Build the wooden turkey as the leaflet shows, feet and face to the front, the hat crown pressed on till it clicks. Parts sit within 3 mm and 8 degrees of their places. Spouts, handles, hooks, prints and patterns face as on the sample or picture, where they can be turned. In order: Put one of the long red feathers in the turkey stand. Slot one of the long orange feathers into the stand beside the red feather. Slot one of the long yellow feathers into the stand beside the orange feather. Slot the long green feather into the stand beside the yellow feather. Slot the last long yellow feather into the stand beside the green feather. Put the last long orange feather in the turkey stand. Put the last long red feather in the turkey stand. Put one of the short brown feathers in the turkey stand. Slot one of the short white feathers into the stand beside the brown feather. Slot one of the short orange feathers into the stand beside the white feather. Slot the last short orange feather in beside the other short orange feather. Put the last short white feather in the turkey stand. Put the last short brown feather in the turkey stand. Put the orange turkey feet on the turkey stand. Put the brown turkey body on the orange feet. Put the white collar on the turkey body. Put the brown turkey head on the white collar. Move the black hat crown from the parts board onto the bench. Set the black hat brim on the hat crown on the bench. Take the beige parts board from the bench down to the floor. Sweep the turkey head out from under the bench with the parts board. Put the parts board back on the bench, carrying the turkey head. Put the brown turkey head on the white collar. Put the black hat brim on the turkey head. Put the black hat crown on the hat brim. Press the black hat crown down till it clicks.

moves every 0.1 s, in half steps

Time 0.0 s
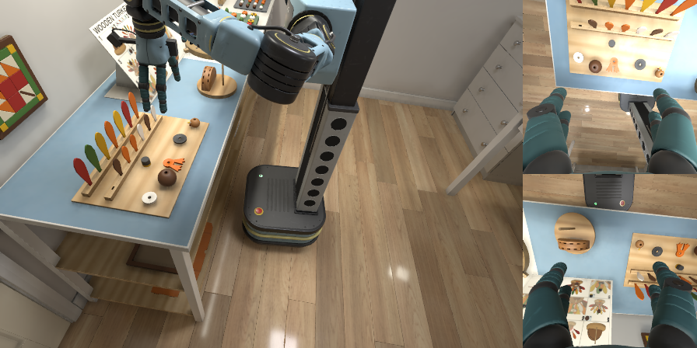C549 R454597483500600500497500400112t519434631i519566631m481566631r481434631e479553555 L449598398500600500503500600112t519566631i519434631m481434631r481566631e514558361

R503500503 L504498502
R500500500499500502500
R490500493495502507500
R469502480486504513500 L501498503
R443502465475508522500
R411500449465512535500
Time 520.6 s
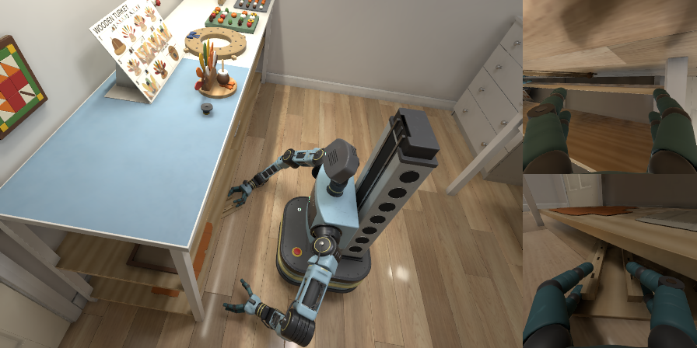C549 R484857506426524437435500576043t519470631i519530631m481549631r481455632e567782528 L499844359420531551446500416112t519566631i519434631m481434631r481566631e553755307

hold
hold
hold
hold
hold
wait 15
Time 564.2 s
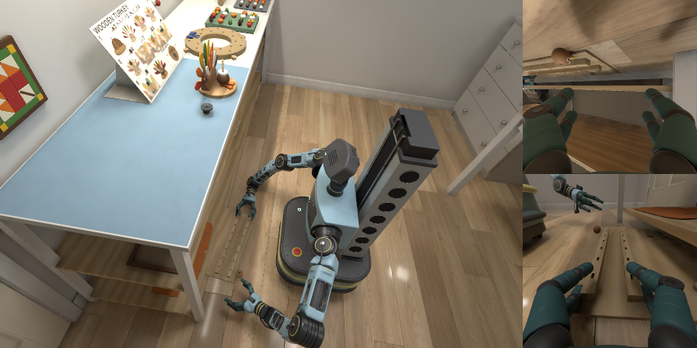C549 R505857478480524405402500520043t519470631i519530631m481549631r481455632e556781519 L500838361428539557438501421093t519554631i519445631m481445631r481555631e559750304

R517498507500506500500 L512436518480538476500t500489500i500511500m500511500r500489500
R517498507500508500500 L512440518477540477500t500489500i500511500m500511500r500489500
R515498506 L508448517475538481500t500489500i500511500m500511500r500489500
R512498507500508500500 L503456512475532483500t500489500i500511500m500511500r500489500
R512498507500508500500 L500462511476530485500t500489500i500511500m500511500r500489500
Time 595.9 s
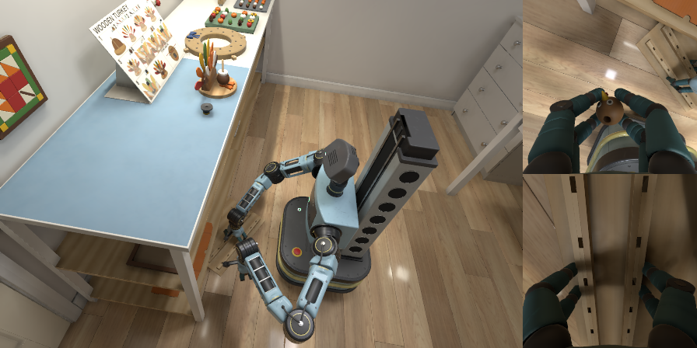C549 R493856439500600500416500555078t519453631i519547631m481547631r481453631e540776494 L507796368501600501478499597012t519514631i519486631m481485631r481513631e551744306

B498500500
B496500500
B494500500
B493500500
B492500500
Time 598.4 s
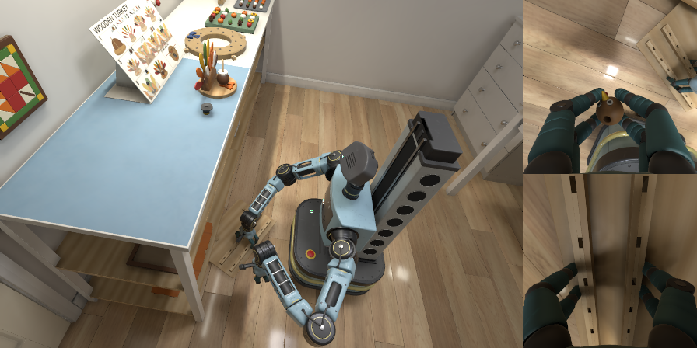C549 R510856437500600500416500555078t519453631i519547631m481547631r481453631e556776492 L524796366501600501478499597012t519514631i519486631m481485631r481513631e568744304

B490500500
B489500500
B489500500
B489500500
B490500501
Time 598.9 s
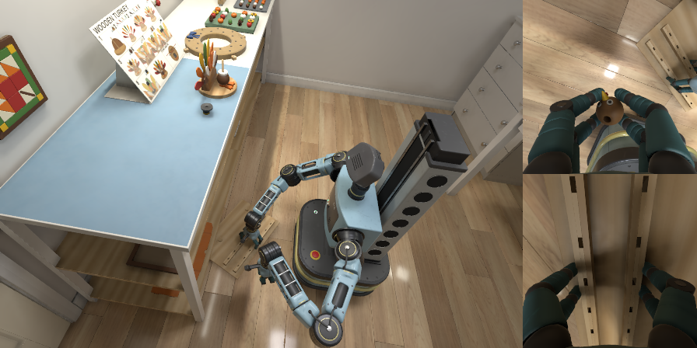C549 R515856437500600500416500555078t519453631i519547631m481547631r481453631e562776491 L529796366501600501478499597012t519514631i519486631m481485631r481513631e573744303

B491500501
B492500500
B493500499
B494500500
B496500500
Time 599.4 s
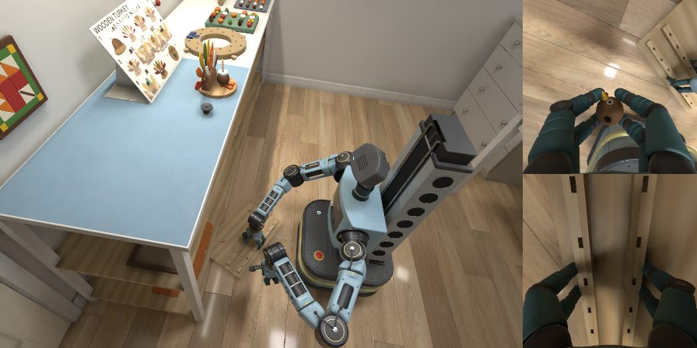C549 R519856436500600500416500555078t519453631i519547631m481547631r481453631e566776491 L534796365501600501477499597012t519514631i519486631m481485631r481513631e578744303

B498500500
hold
B499500500
B497500500
B495500500
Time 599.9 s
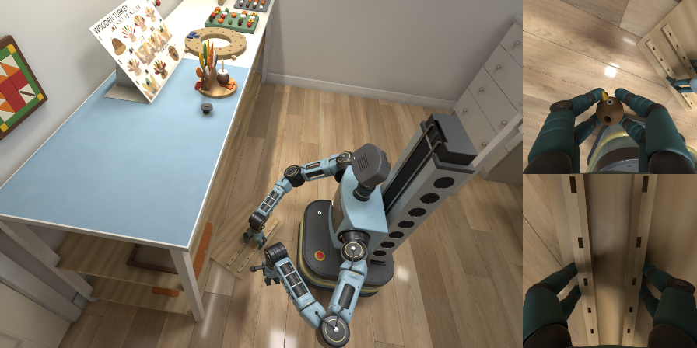C549 R520856436500600500416500555078t519453631i519547631m481547631r481453631e567776491 L535796365501600501478499597012t519514631i519486631m481485631r481513631e579744302

B494500500
B493500500
B491500500
B490500500
B490500500
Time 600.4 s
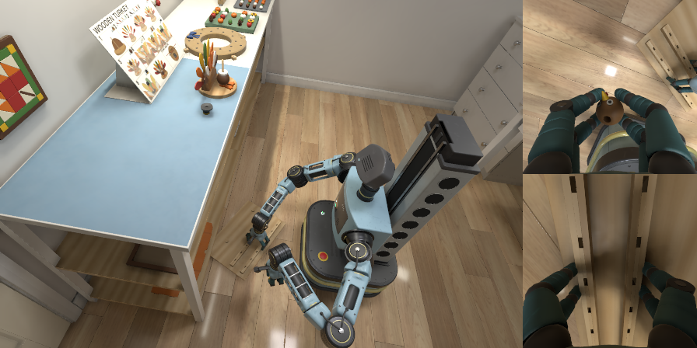C549 R524856435500600500416500555078t519453631i519547631m481547631r481453631e571776490 L538796364501600501477499597012t519514631i519486631m481485631r481513631e583744302

B490500500
B490500500
B489500500
B490500500
B491500500
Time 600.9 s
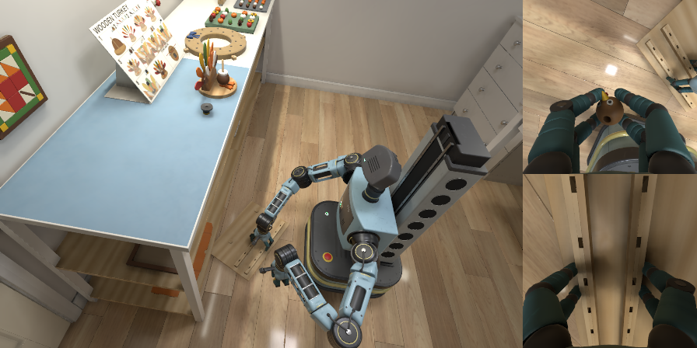C549 R530856435500600500416500555078t519453631i519547631m481547631r481453631e576776490 L544795364500600501477499597012t519514631i519486631m481485631r481513631e588744301

B492500501
B493500501
B494500500
B496500499
hold
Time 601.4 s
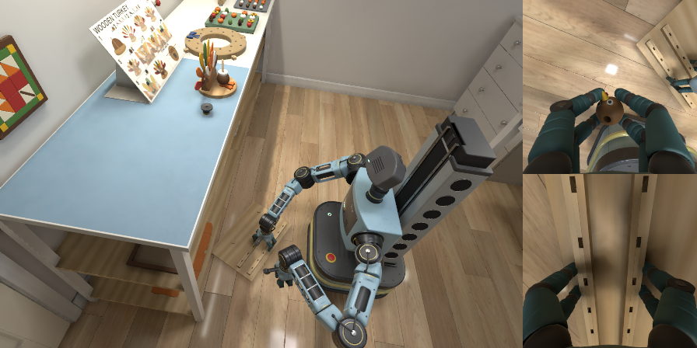C549 R533856434500600500416500555078t519453631i519547631m481547631r481453631e580776489 L547796363500600501477499597012t519514631i519486631m481485631r481513631e591744301

hold
B499500500
B497500500
B495500500
B493500501
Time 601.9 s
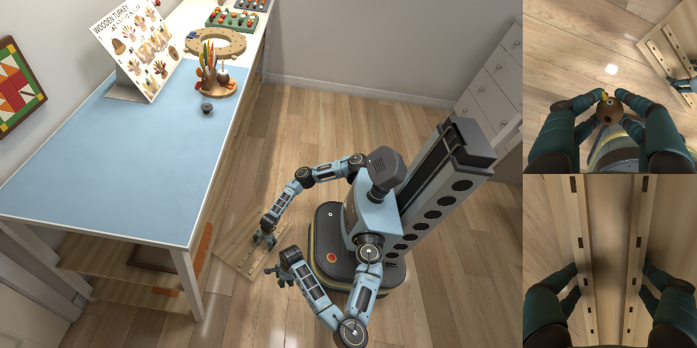C549 R534856434500600500416500555078t519453631i519547631m481547631r481453631e581776489 L549796363501600501477499597012t519514631i519486631m481485631r481513631e593744301

B492500501
B491500500
B491500499
B490500500
B490500500
